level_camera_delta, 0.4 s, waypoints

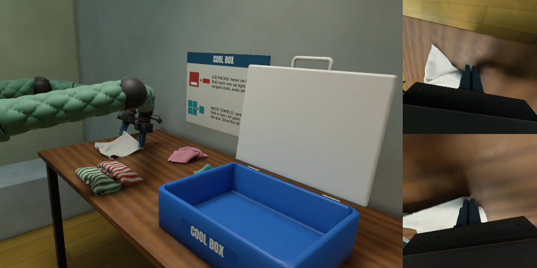R -300 491 1513, -12 99 -10, 66 0 -76, 3. L -448 487 1689, -34 89 -30, 67 45 59, 3. Camera 525, 1 27 96, 100 -3 0

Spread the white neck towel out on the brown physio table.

R497452481498500502497 L494454480508500491498
